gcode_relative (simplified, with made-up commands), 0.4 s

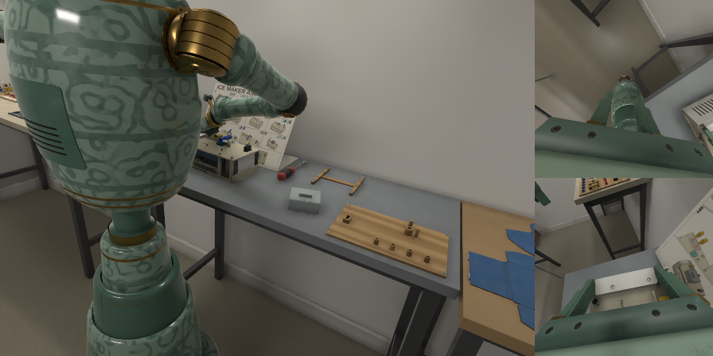R 404 135 966, 7 78 -62, 100 -8 0, 102. L 253 386 1024, 0 0 -100, 61 -79 0, 38. Base. Camera -461 -666 1332, 80 43 -42, 50 -86 7

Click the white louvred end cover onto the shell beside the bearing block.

T1 G91 G1 X2.8 Y1.0 Z14.7 A1.3 B-0.3 C0.0 S91.2
